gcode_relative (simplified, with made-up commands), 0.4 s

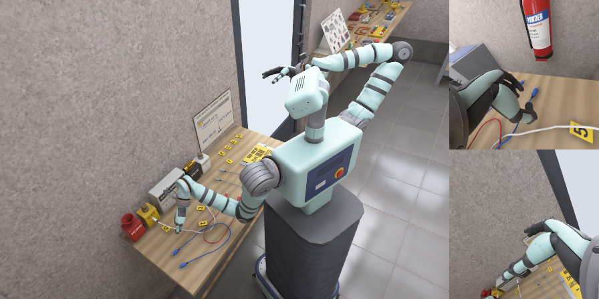R 308 -53 591, 23 95 -23, 95 -27 -16, 81, tips 13 -10 103, 18 89 104, 3 90 105. L 248 535 106, 20 36 -91, 92 -39 5, 17, tips 14 -18 90, 14 -60 91, 5 -36 63. Base. Camera -518 622 1186, 66 -33 -67, -54 -83 -11

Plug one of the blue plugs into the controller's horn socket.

T1 G91 G1 X-0.3 Y-0.2 Z0.1
T2 G91 G1 X-36.9 Y-9.2 Z-24.5 A0.7 B2.0 C12.7 S17.7
